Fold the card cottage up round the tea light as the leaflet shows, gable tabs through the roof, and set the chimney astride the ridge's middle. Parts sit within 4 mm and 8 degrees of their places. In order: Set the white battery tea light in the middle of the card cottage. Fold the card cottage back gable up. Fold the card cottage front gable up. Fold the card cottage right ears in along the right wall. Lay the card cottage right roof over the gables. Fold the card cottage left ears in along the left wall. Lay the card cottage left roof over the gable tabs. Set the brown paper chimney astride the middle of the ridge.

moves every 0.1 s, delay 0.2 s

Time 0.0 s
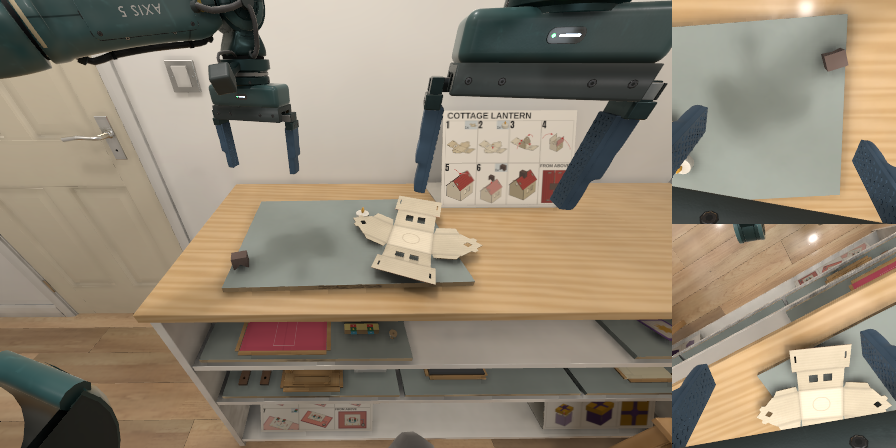C534 R537527300499600500404499527110e596485255 L470539352501600500404501527110e416498303

hold
B504501494
B513504480
B525507462
B535510447
B540511440
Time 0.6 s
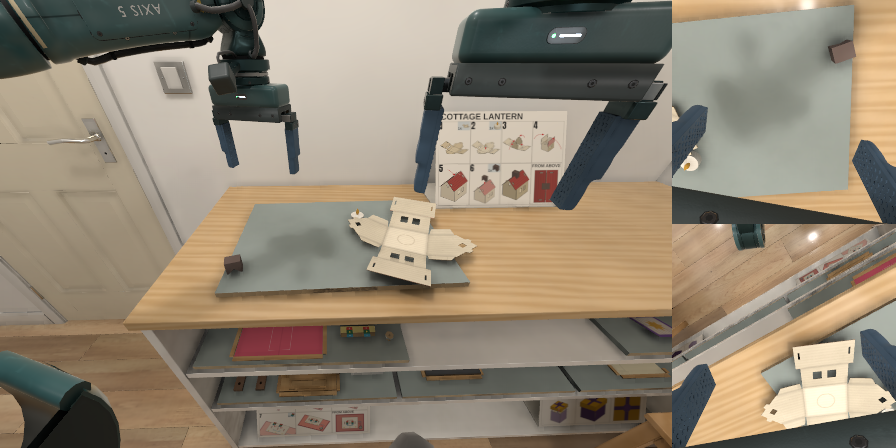C534 R537526301499600501404499527110e596486256 L470539352501600500404501527110e415498301

B539510441
B532508451
B521506467
hold
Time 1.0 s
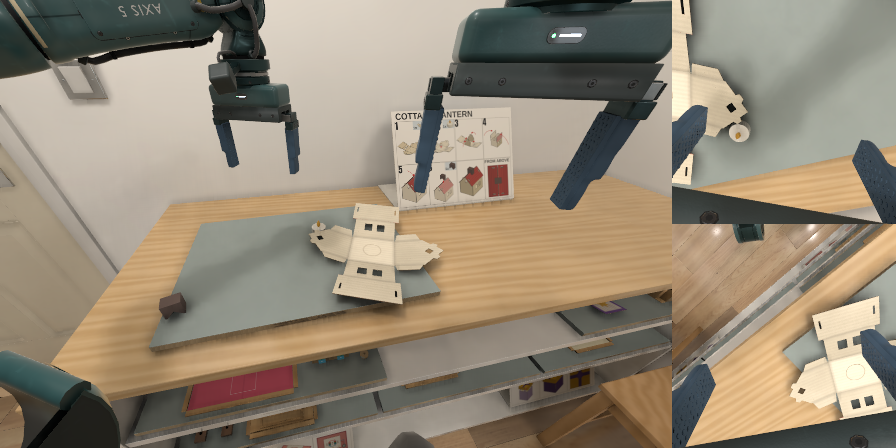C534 R537527300499600500404499527110e596485255 L470539352500600500404501527110e414498299

hold
hold
hold
hold
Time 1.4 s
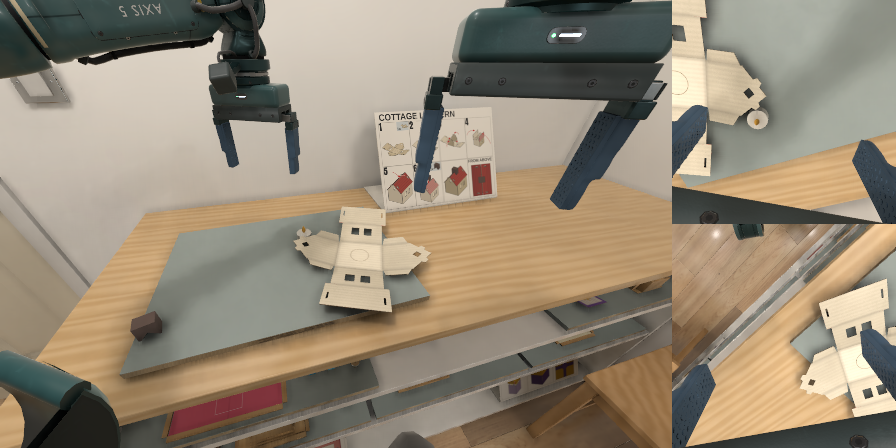C534 R537527301499600500404499527110e596485255 L470539352500600500404501527110e416498303

hold
hold
R496507504501509504500 L503513507496491499491
R492514508502520508500 L505527514492481498479
R490519513502528511500 L508538520489474497500
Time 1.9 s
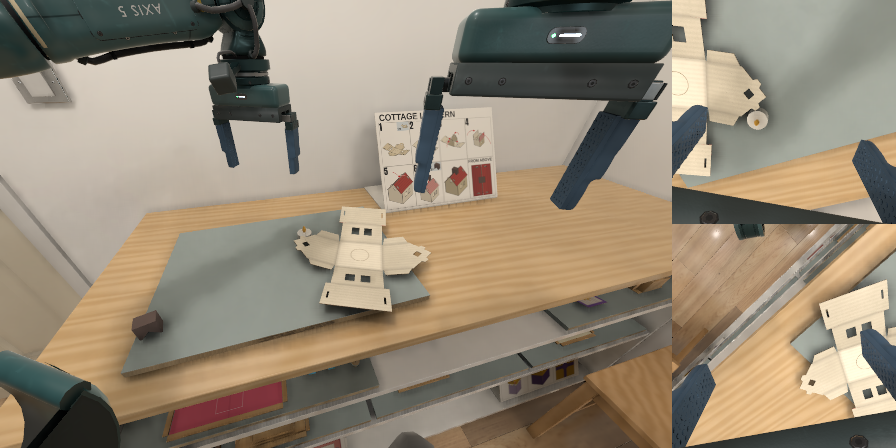C534 R537527301499600500404499527110e596485255 L470539352501600500404501527110e416498303

R488521514502531513500e508503496 L509542522487471497480
R487522515503532514500e507501494 L510544523487469497500
R487522515503533513500 L510544524487469497484
R487522515503534513500 L510544524487469497500
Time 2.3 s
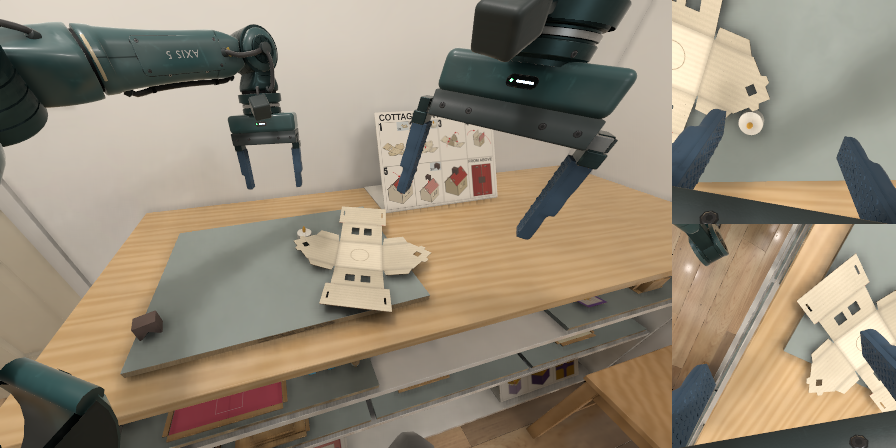C534 R533534305486599506421485559110e599487255 L473553360507599486400506493080e422505310

R489520515504531513500 L510541523488471497500
R493513509503520509500e507507502 L506526514493481498500
Re511516511 L502509505498493499500
R500500500e512522516
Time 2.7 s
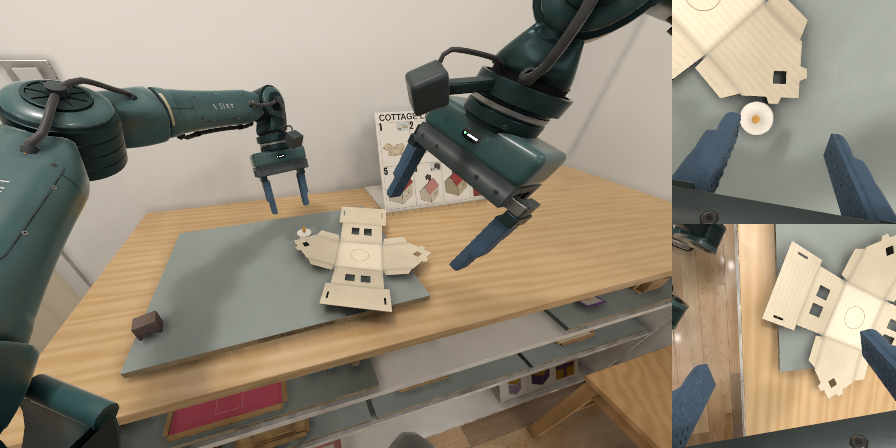C534 R528543311473594520461470587110e601487253 L478571370520594472414503449064e431517319

Re511525517
Re509526518 Le501497499
Re508526518
R500502501500502501500e506526518 L501501501499499500492
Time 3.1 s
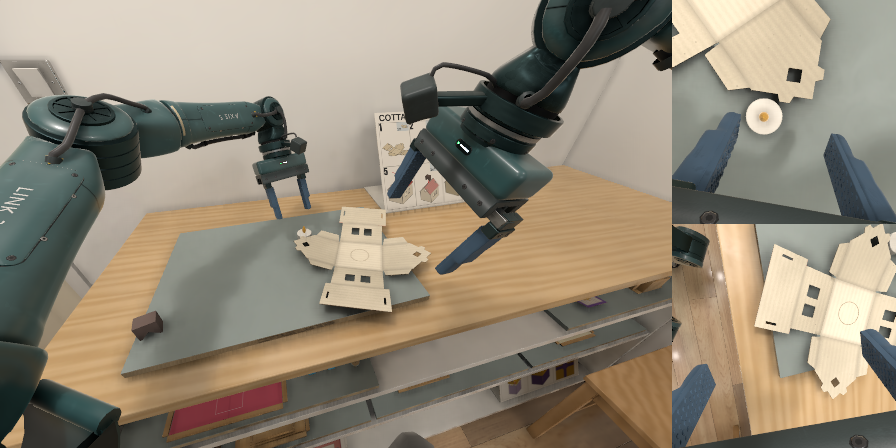C534 R527544312471593523467468589110e606495258 L478574371523593472418503443064e432519320

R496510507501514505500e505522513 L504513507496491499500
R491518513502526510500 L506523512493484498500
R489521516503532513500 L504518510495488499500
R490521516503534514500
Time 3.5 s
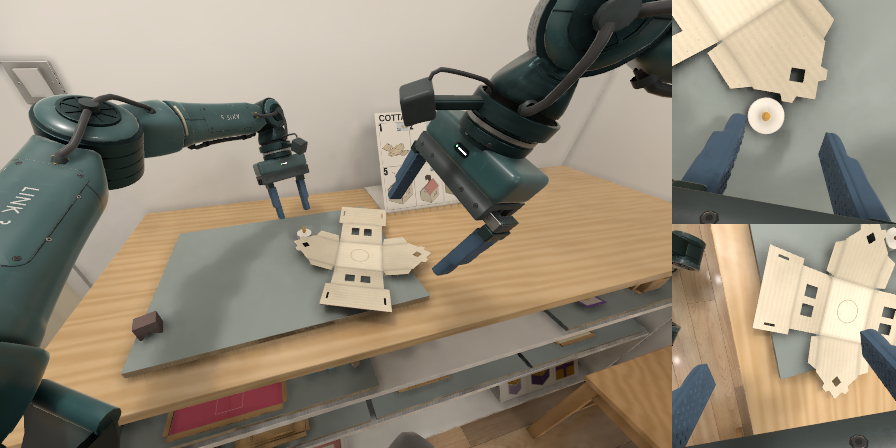C534 R527546313471592525475467591110e609506265 L479576373525592471421502439056e434521321

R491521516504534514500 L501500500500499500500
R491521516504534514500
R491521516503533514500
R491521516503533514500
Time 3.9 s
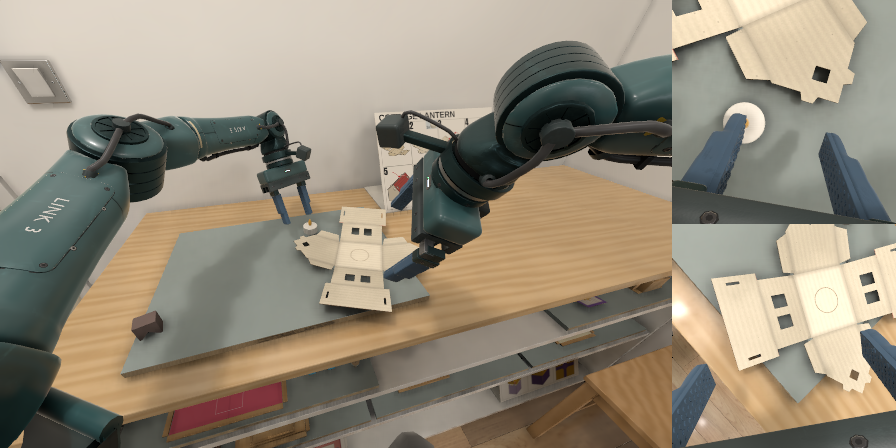C534 R522555320470585544526464589110e608506266 L480580375529591469428500431056e436525323

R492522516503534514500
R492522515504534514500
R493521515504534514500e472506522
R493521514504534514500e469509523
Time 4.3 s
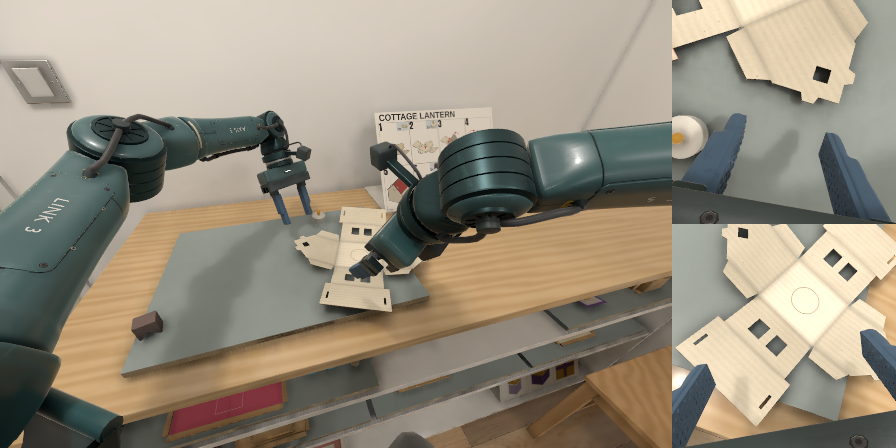C534 R519564326479578559571471564110e600506272 L480580375529591469428500431056e436525322

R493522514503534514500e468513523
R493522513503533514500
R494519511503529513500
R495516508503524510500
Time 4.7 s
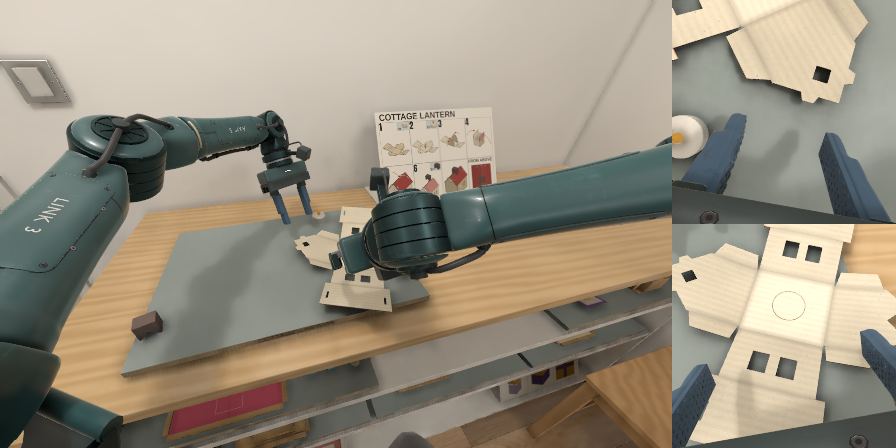C534 R516573332496573569597486521110e588510282 L480580375529591469428500431056e436525322

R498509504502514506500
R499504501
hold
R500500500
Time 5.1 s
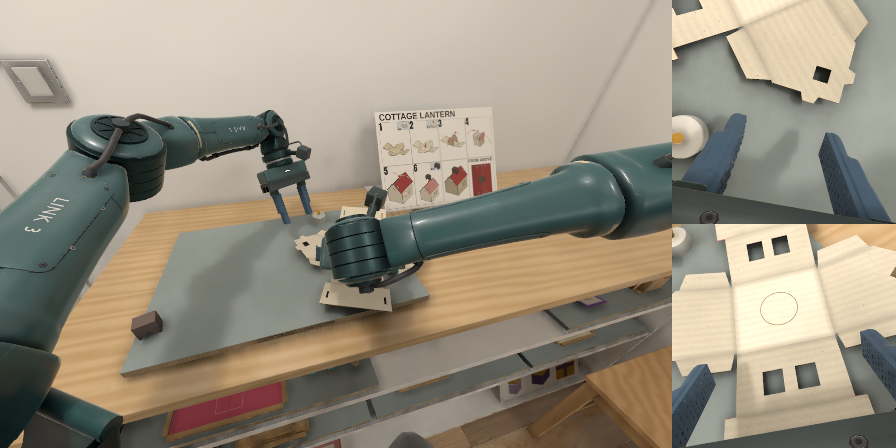C534 R514580336510571570599500486110e578516288 L480580375529591469428500431056e436525322

L500500501500499499500
L503500505500491498500
L506500510499481496500
L509500514498474494500
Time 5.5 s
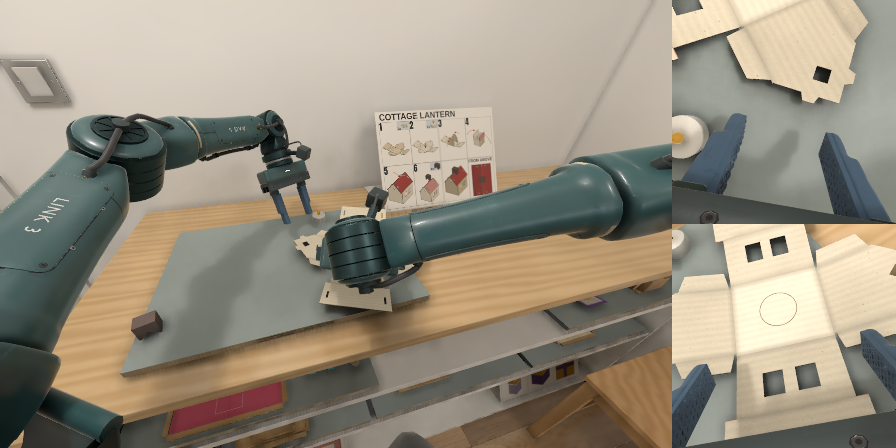C534 R514580336510571570599500486110e579516288 L480580375530591469428500431056e436525322

L510501517498470493500
L511501519499468493500e484497496
L510500520499467493500
L509499519499468493500e481500495
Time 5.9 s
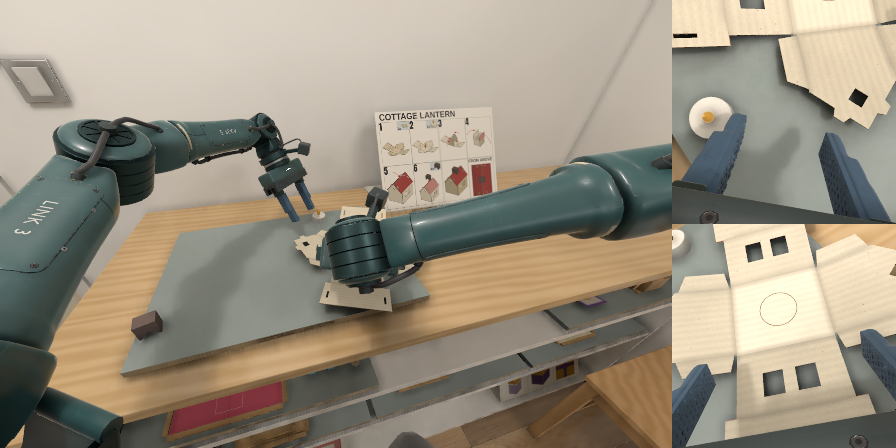C534 R514580336510571570599500486110e579516288 L484580380545587480456502410056e432526322

L508500519498469493500
L507500518499472493500
L506500514499476495500
L504500508500486497500
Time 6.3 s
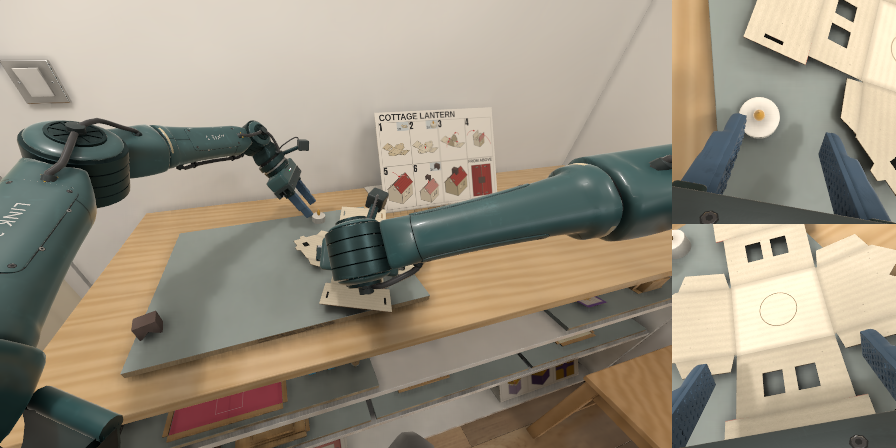C534 R514580336510571570599500486110e579516288 L488580389558582502501502400056e425526320

hold
hold
hold
hold
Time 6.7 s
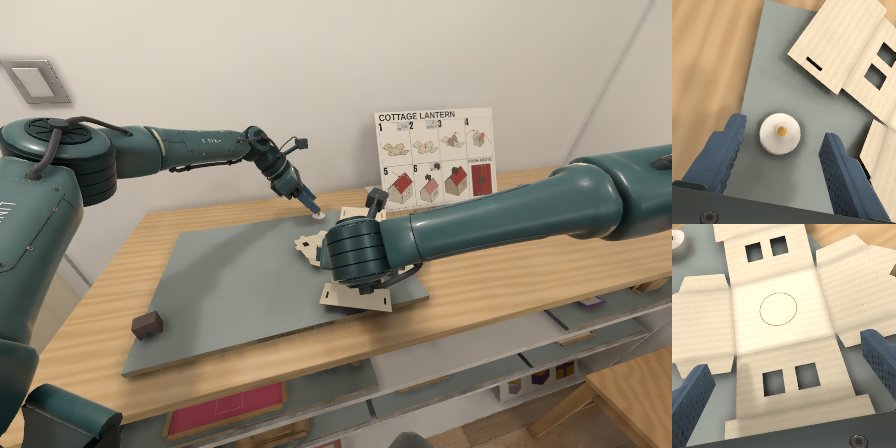C534 R514580336510571570599500486110e578516288 L489580393560579515524500403056e422525319

hold
R498511498
R497522496 L500502500
R497525497 L504511501
R499520500 L508521501
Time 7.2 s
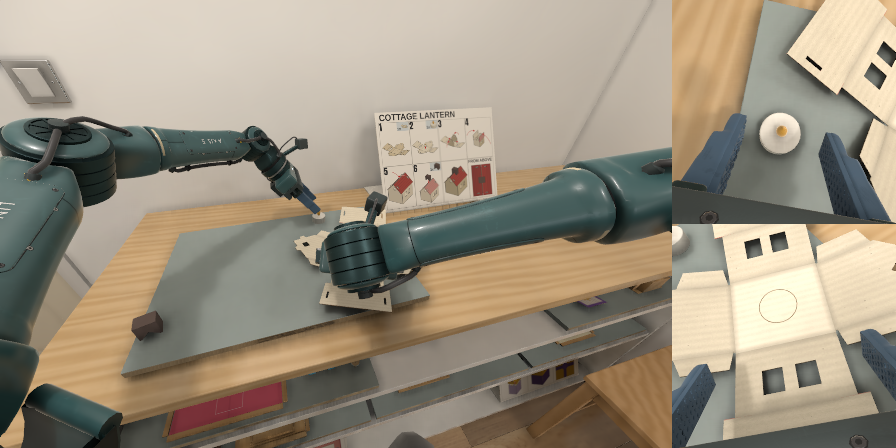C534 R513583336510571570599500486110e578517289 L489580393560579515524500403056e422525319

R500516500 L509525501
R500512500e496505502 L507522502
R500507500500499500500e497502501 L504513501
Re499500500
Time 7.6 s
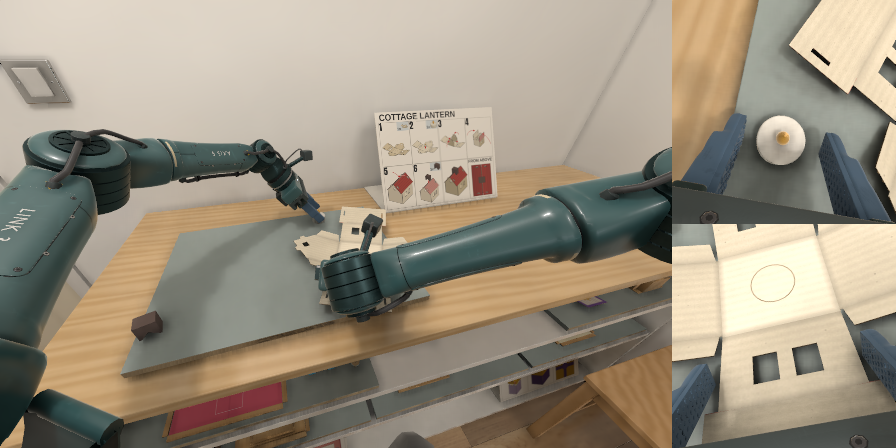C534 R513591335510571570599500486110e576523291 L492589393560579515523500403056e424528320

hold
R500500499500500500496 L500500500500500500496
hold
R500500500500500500496 L500500500500500500496
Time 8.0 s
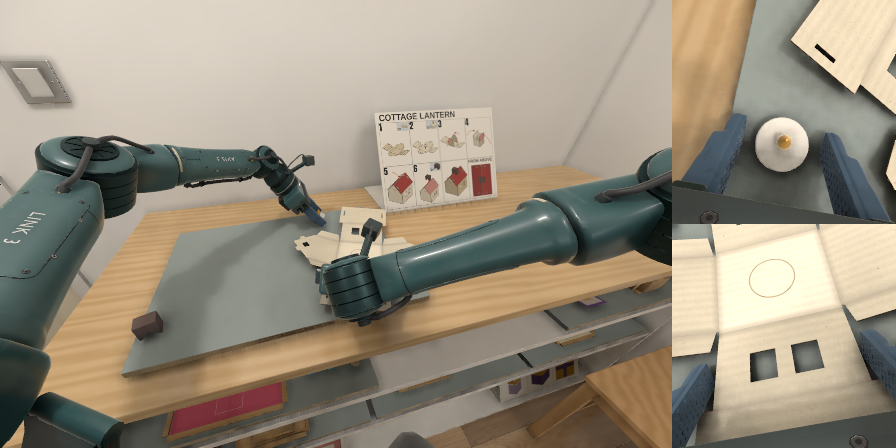C534 R513593335509571570599500487110e576523291 L493591393560579515524500403056e425530321

hold
R500500500500500500496 L500500500500500500496
hold
L500500500500500500496
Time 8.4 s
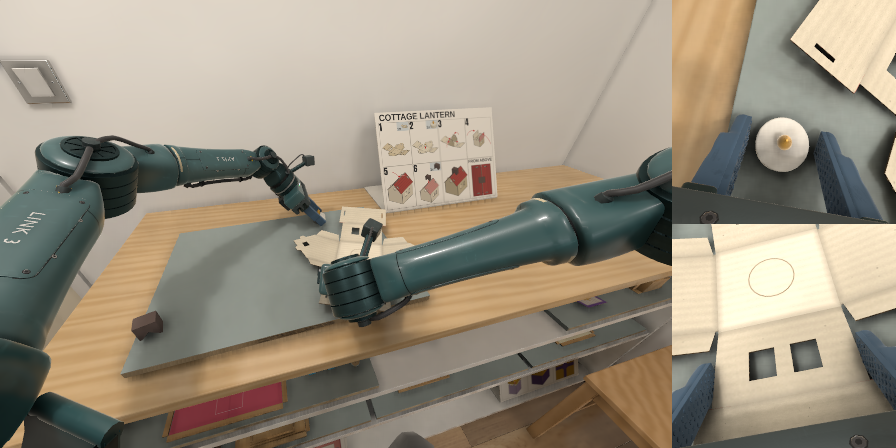C534 R513593335509571570599500487103e576523291 L493591393560579515524500403045e425530321

hold
L500500500500500500496
hold
L500500500500500500496
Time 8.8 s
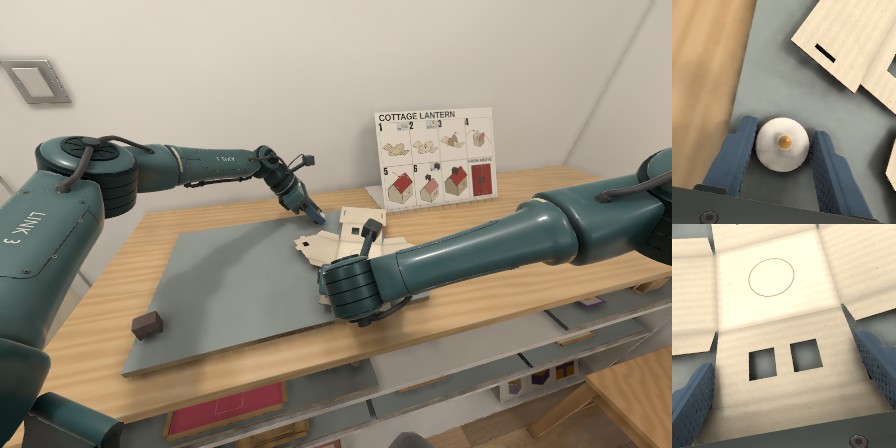C534 R513593335509571570599500487103e576523291 L493591393560579515524500403037e425530321

hold
L500500500500500500496
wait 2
L500493499500502500500
L501486499500504500500
L501481498500505500500
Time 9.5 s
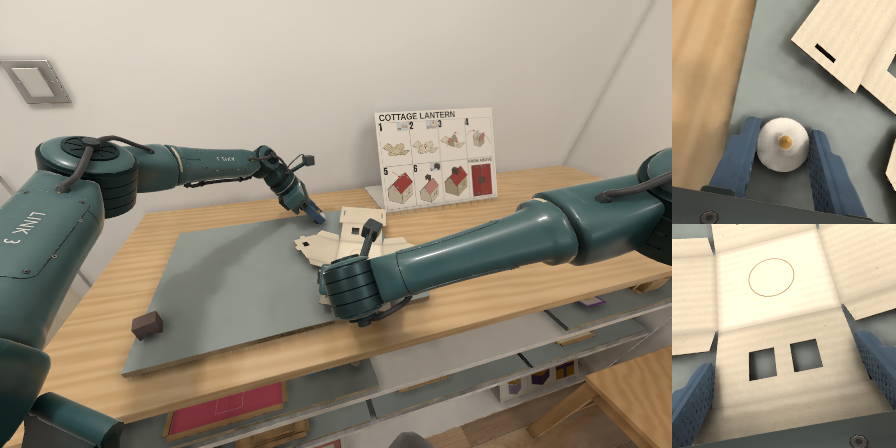C534 R513593335509571570599500487103e576523291 L493591393560579515524500403035e425530321

R500500500500499500500 L501481497499506500500
R503500498500495500500 L502482495500506500500
R507500496500490500500 L503486493500506500500
R510500495500486500500 L505490489500507500500
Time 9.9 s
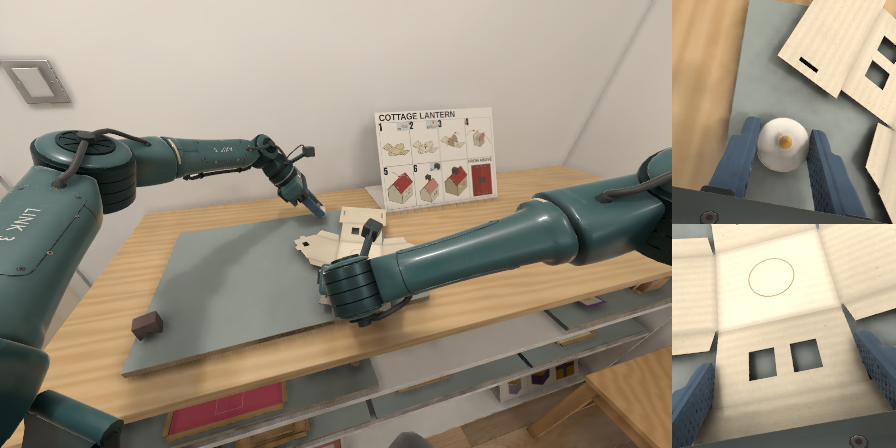C534 R513593335509571570599500488103e576523291 L493584392561579510517500401035e426528321

R511500495499483499500 L507492485500507500500
R511500495499482499500 L510493479500506500500
R511501495500482500500e532495484 L511494476499506500500e493489494
R511501496500482500500 L512496475499507500500
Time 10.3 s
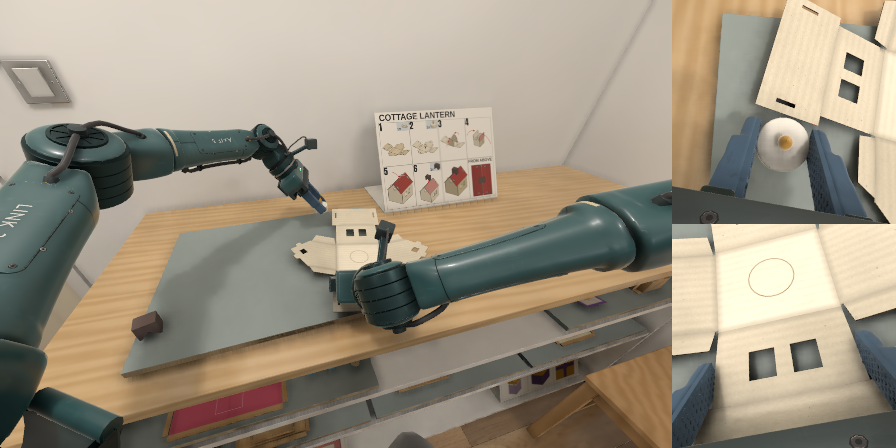C534 R516593333496571571600500507103e586522287 L495579388561579505507500400035e425526320

R511501497499482499500 L511498476500507500500
R511501498499482499500 L511500477500507500500
R511501498499481499500e523494481 L510501477500507500500
R511502499499481499500e518490482 L511501477500507500500
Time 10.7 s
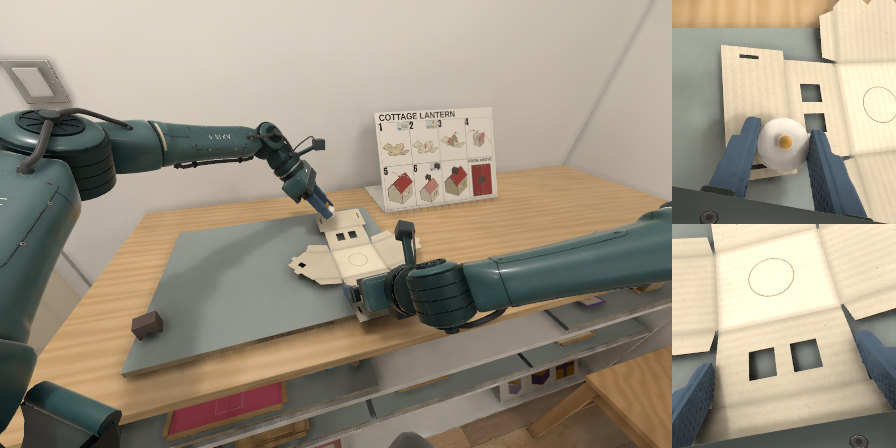C534 R521592331477571567594500533103e599520280 L500577377561579499498500400035e423522318

R510502499499482499500e512488485 L511501477500506500500
R509502500499482499500e507487488 L511502477499506500500
R509503501499482499500e499480491 L510503477499507499500
R508503502499482499500e485468495 L510503477500507499500
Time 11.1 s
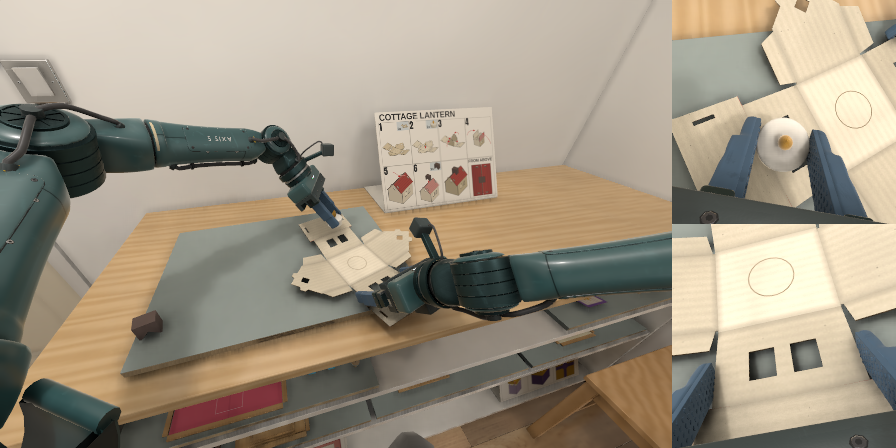C534 R525592331459571558582500557103e608517273 L505578368561579493488501401035e421521317

R507502503500483499500e468458500 L509503479500506500500
R505500506501486499500e466464503 L507503483500505500500
R504499505501488498500e477479503 L506502487500504500500
R503499503500490500500e496498502 L505502489500504500500
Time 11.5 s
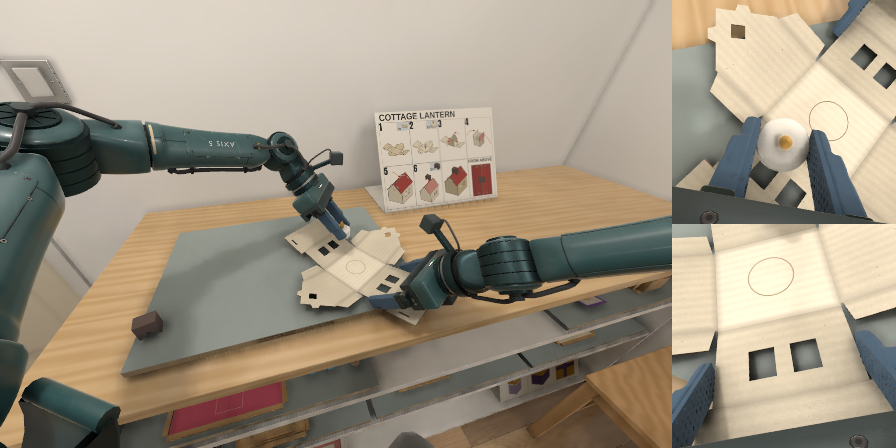C534 R528592331445570546564501577103e603506270 L509579358560579487479500402035e420520317

R504500502500490500500e504505501 L506502489499504500500
R504501502500489499500e502506502 L506504486499505500500
R503501502500490499510e499504503 L507505484500506500500
R501501502500494500500 L507507484500507500500
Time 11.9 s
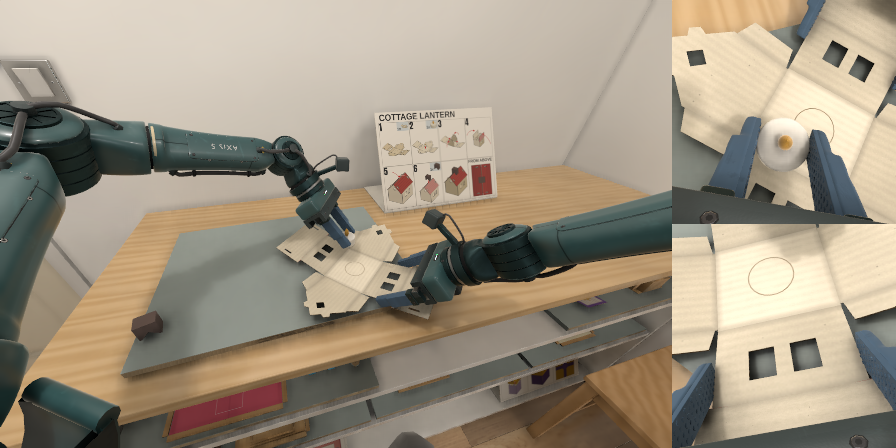C534 R530592332439570536551500586103e599502271 L511580353559579483473500404035e421520317

R500498500 L507508485500507500500
R500493500 L506510485500506500500
R500485500 L505510486500506500500
R499478500e497485491 L504509489500506500500
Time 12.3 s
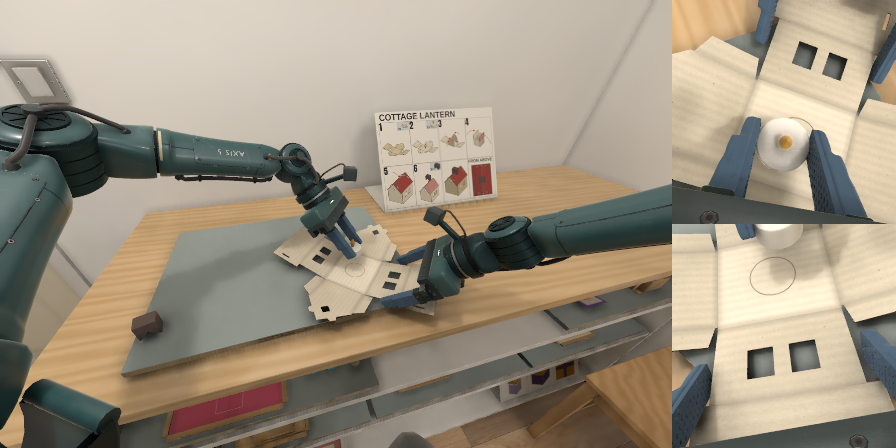C534 R531592333436571530542500591110e599503271 L514583346557579478464500407035e422521318

R500478507500499501496 L503507492500504500500
R503487524500497505500 L502503496500502500500
R505497538500495509496e499524519
R507501544500495511496
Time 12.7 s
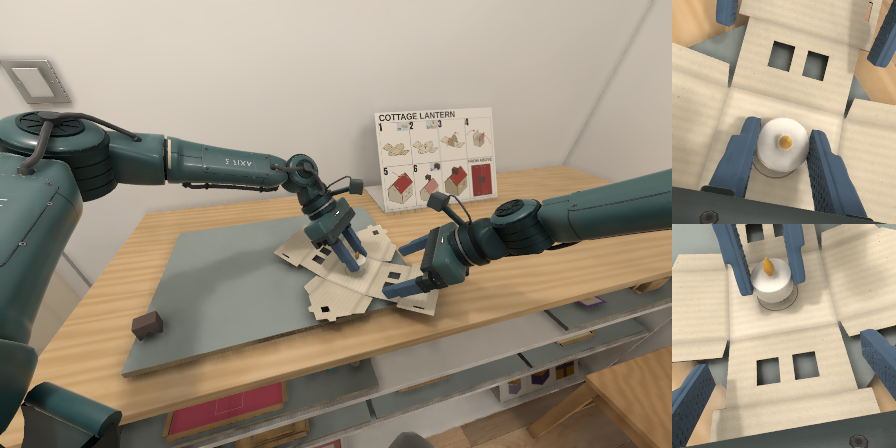C534 R531585334436570530542500591109e597498269 L516587341556579474457500410035e423523319

R506500542500495511496
R505500536500496509496
R504501528501497507496
R503500515501498504496
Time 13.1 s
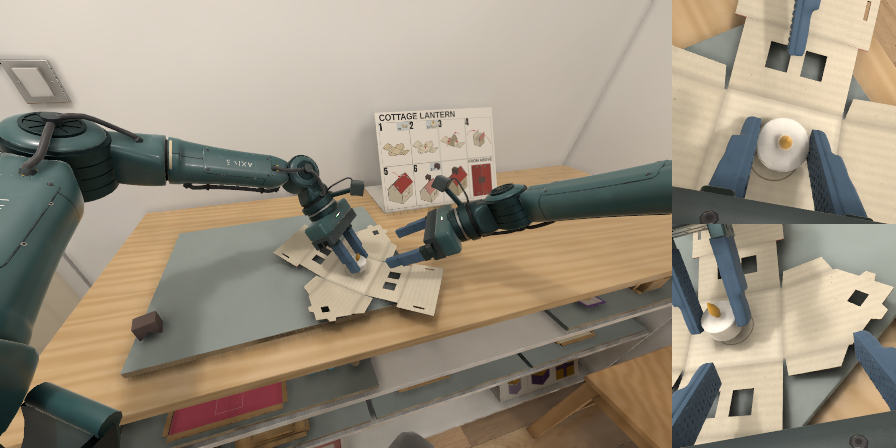C534 R533584350424561524535506594101e596510277 L516587341555579473456500410035e423523319

R501499504501500501496
R500499500500501500496
R500500500500501500496
R500504500500501500496 L499503501
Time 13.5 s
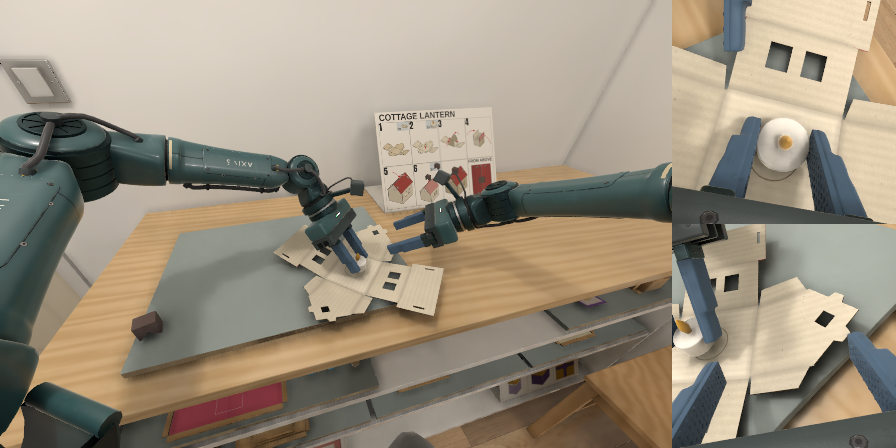C534 R534584358420555522531508595093e594517282 L516587341555579473456500410035e423523319

R499512499500503500500 L497508503
R498518499500504500500 L496511504
R497518501 L498511502
R494514503 L500508501
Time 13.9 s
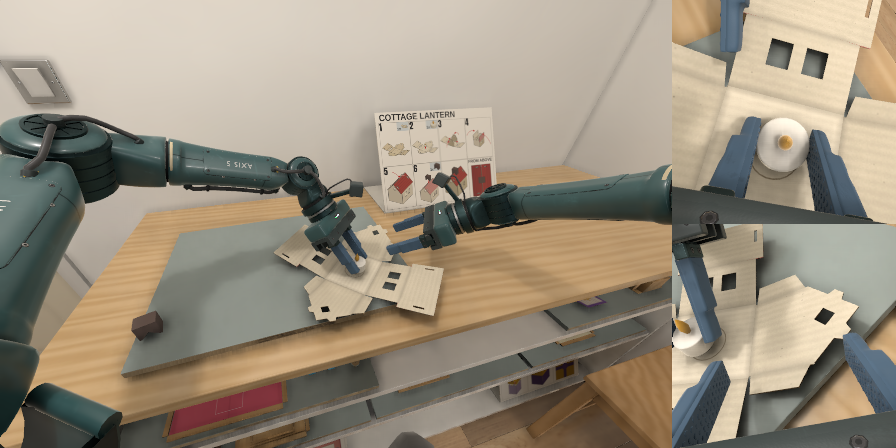C534 R534586358420555524534508594086e595518282 L515588342555579473456500410035e423524319

R489507506 L500504500
R486499506500500499497
R489489502499500498500
R493482496498501496496
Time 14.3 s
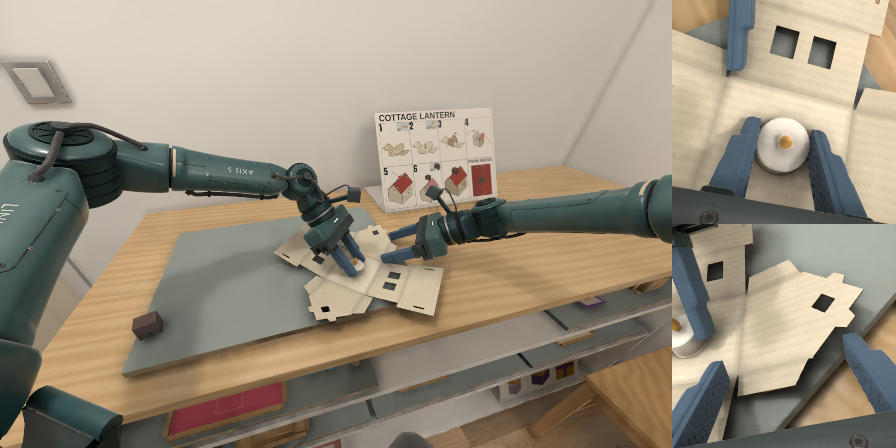C534 R531592359421555526535508593086e594522284 L515591342556579473456500410035e423526319

R493480489498502494500
R492483483499504492496
R490491476500505491500
R489501472501506490497
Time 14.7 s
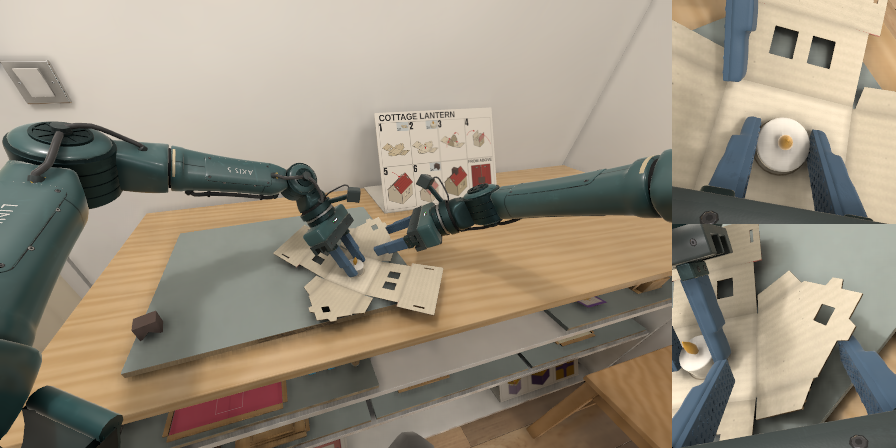C534 R527586357425560526537507592079e590513283 L515591342556579473456500410035e423526319

R490511473502507491500
R491518477503506493500
R493521485502504496500e499501501
R495520491501502498500e500507505
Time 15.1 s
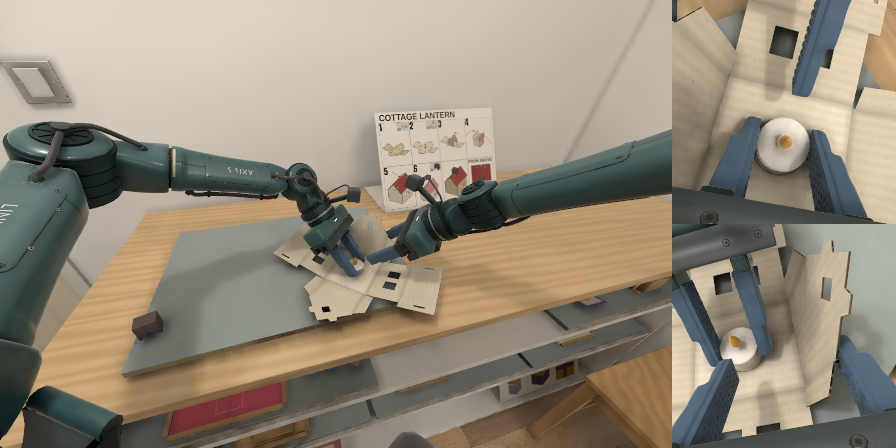C534 R523585347436569533546500589072e587500277 L515591342556579473456500410035e423526319

R498514497e501508505
R500508499
R500505500
hold
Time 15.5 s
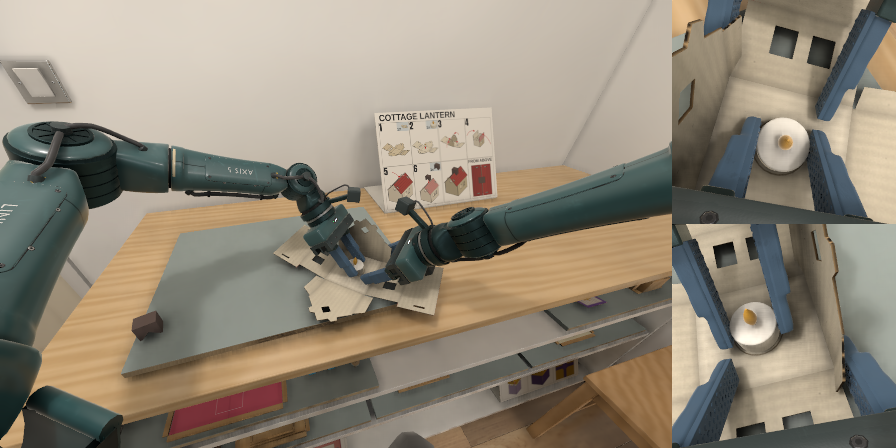C534 R521592342440571538550496587072e587502278 L515591342556579473456500410035e423526319

R500505500
hold
L500503500500500501490
hold
L500502500500500500513
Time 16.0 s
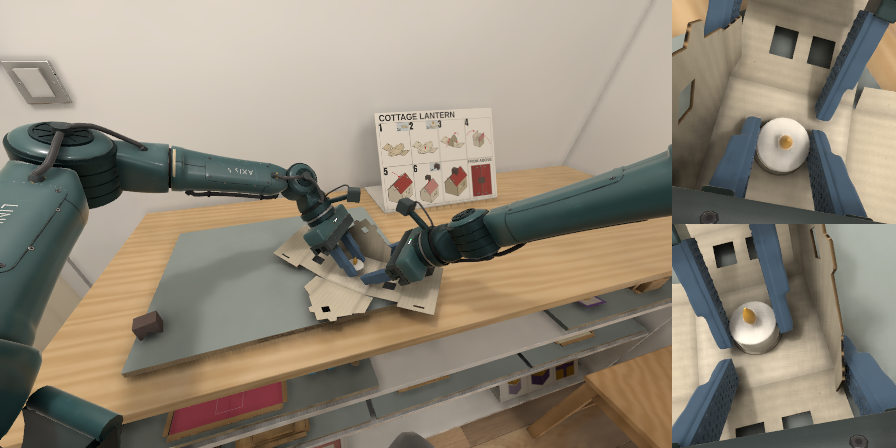C534 R521592342440570538550496587072e588503278 L515591343556579473456500410035e423526319

hold
hold
L500500500
L497495501500500500505
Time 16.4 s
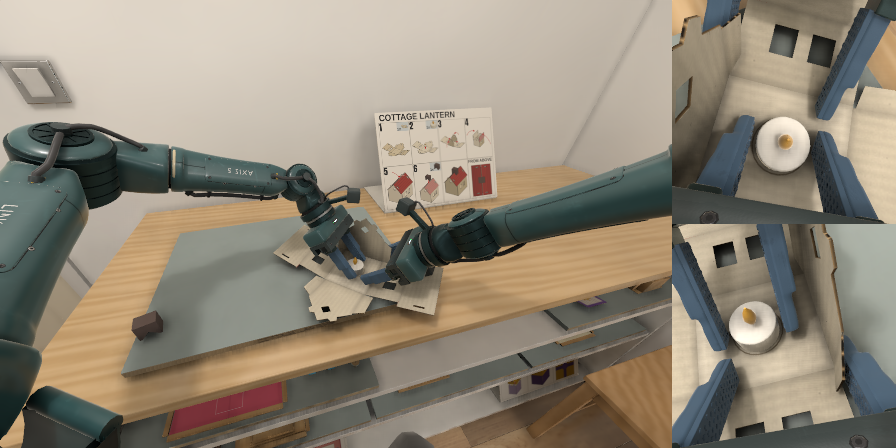C534 R521592342440570538550497587072e588502278 L515591342556579473456501410048e423526319

L488483505500501500500e494489495
L480476507500501499514e486490492
L476480504499500495500e477499490
L475490497498498492521
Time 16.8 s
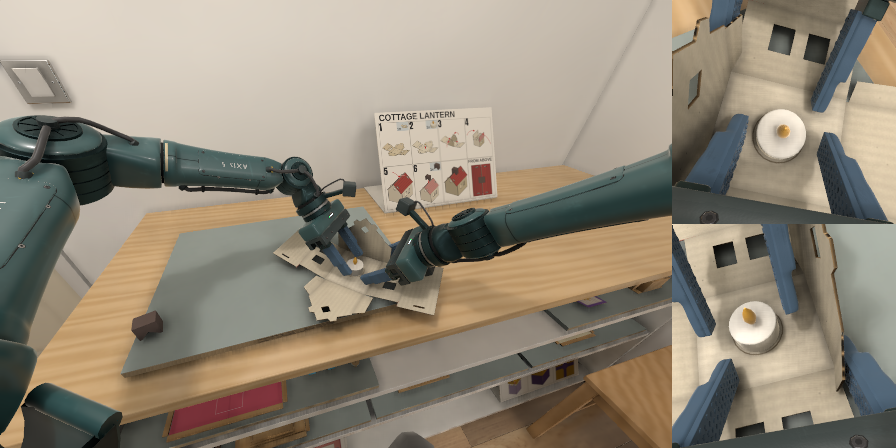C534 R521592342439570538550497587072e588502278 L512586344556579473456501410058e422524318

L475494489498497489500
L475496482499496487523
L476499478499495487500
L479501477499495488518
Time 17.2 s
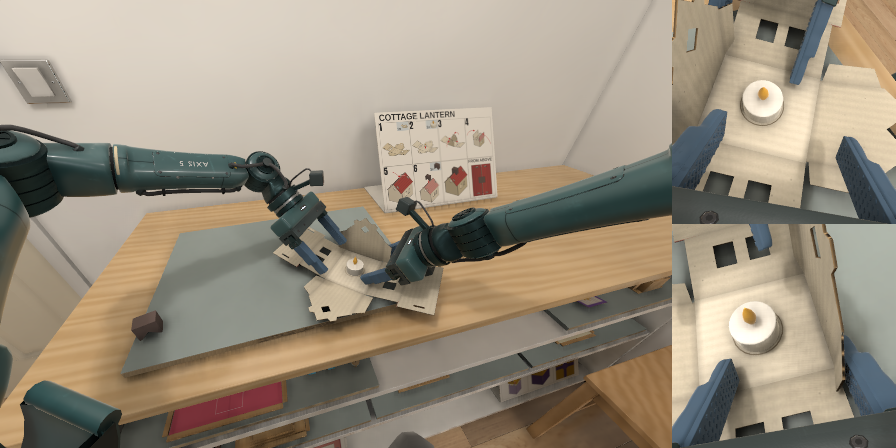C534 R521592342439570537550497587072e588502278 L501582341566570474459504409087e409526312

L483503479499496490500
L487504484499497493500
L493503492499498496500
L498501498
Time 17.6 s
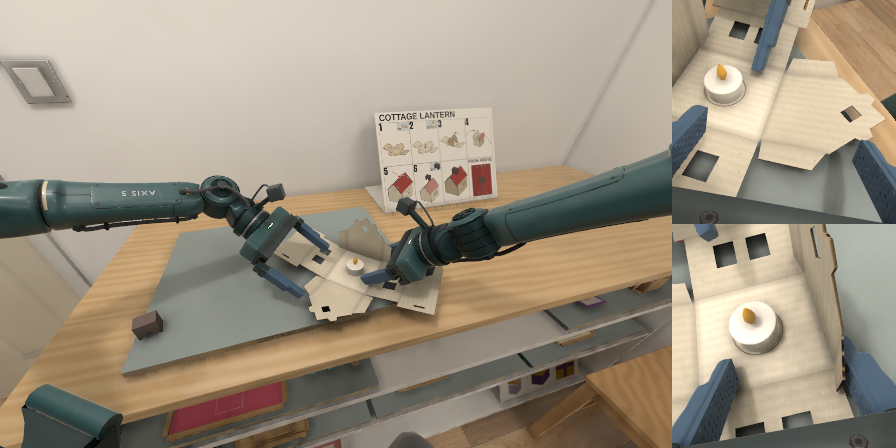C534 R521592342440570537550497587072e588502278 L493582332578558478467510406110e392533301

hold
hold
L502509500
L504516499500501500500
L505518498
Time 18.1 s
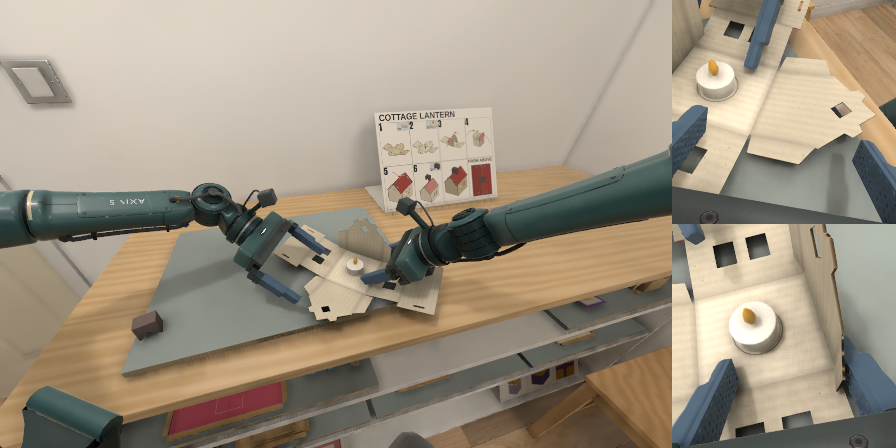C534 R521592342440570537550497587072e588502278 L492582331580556479468510406110e389535298

L505514498
L510508496
L514501494e507495507
L512491497502499502500
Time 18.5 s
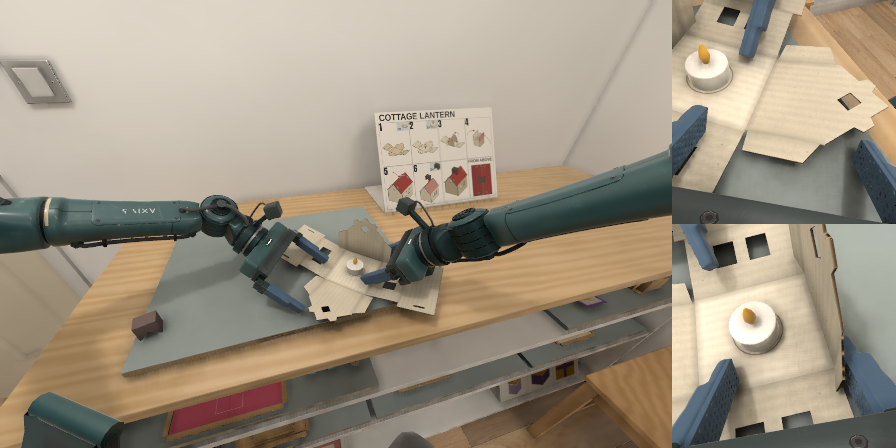C534 R521592342440570537550497587072e588502278 L493589330580556478467510406110e391537300

L509483505504497503500
L507476512506496505500
L509474517508495508500
L511475522510495509500
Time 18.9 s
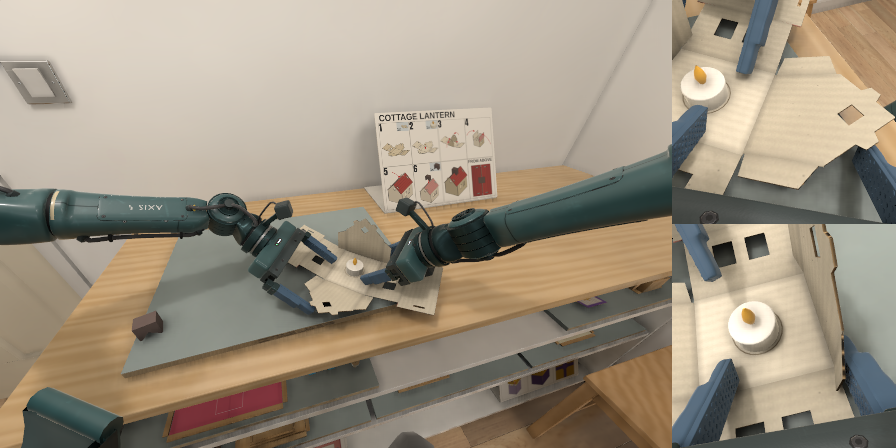C534 R521592342439570537550497587072e588503278 L498586329579559481468512406110e393534302

L511479525510495509500e520469508
L511484527509495509500e522472509
L512489527508496508500e523478510
L513495525e522489512
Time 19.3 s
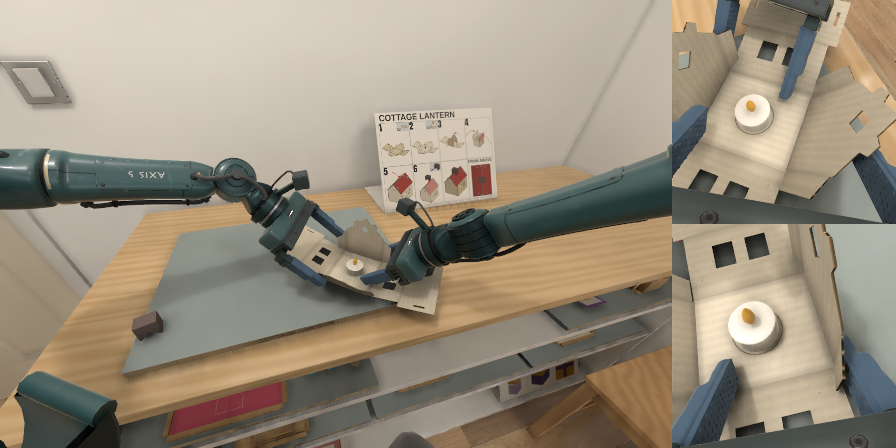C534 R521592342439570537550497587072e588502278 L502576337572569494473520406110e399522304

L512500523500501502500
L510506515494505503500
L508510506490509505500
L506512498488511506500
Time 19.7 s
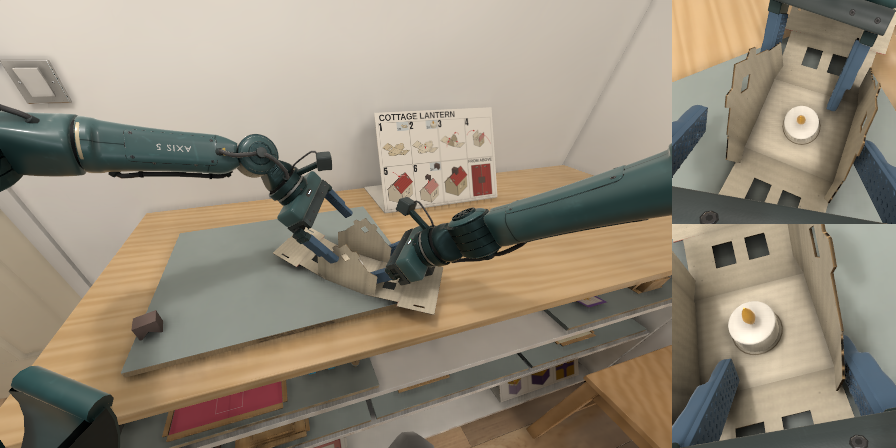C534 R521592342439570537550497587072e588502278 L507573348566575500473524407110e408517309

L506513494489510506500
L506514490491508505500
L507515487494506503500
L510516488497503501500
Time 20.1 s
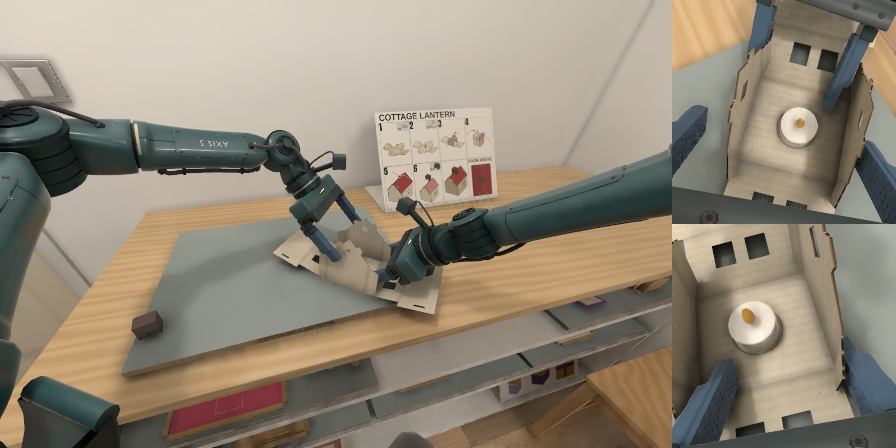C534 R521592342439570537550497587072e588502278 L510577348558579479459507409110e418520316

L513517491
L514517493
L512515495
L507509497
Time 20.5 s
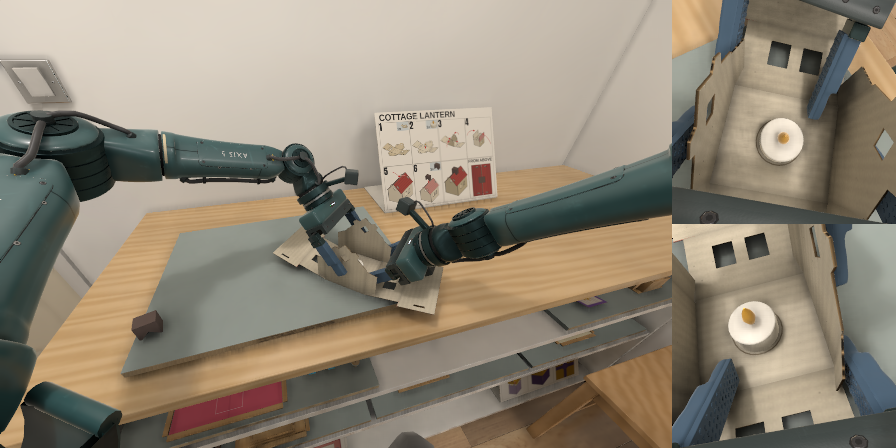C534 R521592342439570537550497587072e588502278 L514583343555579471454500411110e423523319

hold
hold
hold
L498500501500500500497
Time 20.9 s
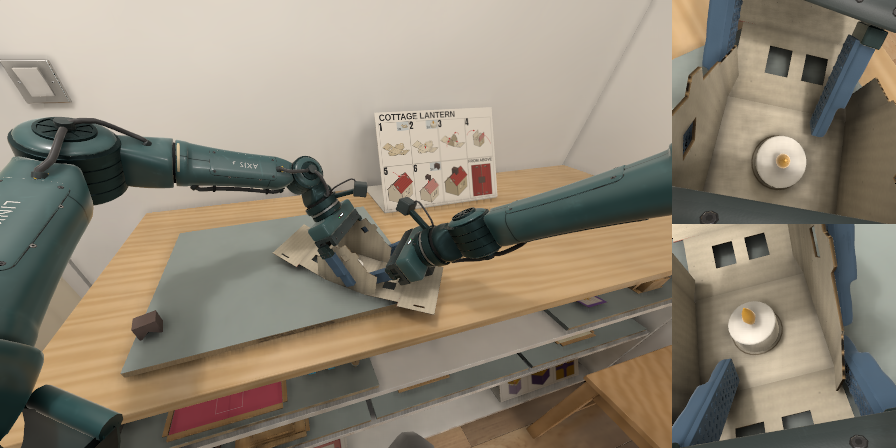C534 R521592342439570537550497587072e588502278 L517587341555579472454500411110e425525320

L497500501
L498500501500499500500
hold
L499502500
